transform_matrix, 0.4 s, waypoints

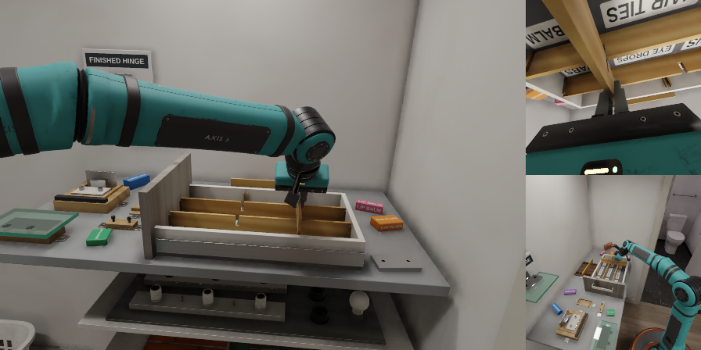R 594 -473 86, 55 3 -83, -5 100 0, 5. Base. Camera -139 -471 398, 94 11 -32, 13 -99 3
matrix: -0.833 -0.048 0.552 0.594 -0.040 0.999 0.027 -0.473 -0.552 0.000 -0.834 0.086; gripper: 0.005
base: 0.000 0.000 0.000

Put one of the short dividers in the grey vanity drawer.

matrix: -0.833 -0.049 0.551 0.594 -0.040 0.999 0.027 -0.473 -0.552 0.001 -0.834 0.073; gripper: 0.000
